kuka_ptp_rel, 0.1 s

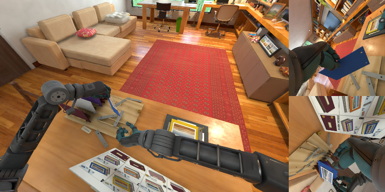R joints 86 20 -100 111 -110 20 93, 418 200 177, 63 73 -28, -76 49 -42, 23, tips 15 28 124, 23 65 126, 6 66 125, -10 40 66. L joints 5 51 16 122 69 -67 -25, 523 358 230, 44 1 -90, -70 63 -33, 0, tips 15 -41 124, 24 -52 125, 6 -53 125, -10 -43 56. Torso joints 304. Base. Camera 233 28 666, 62 24 -75, 36 -93 0

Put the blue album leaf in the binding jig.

R: PTP_REL {A1 -3.78, A2 -1.43, A3 2.42, A4 -2.00, A5 -4.64, A6 0.91, A7 2.63}
L: GRIP(0.1)
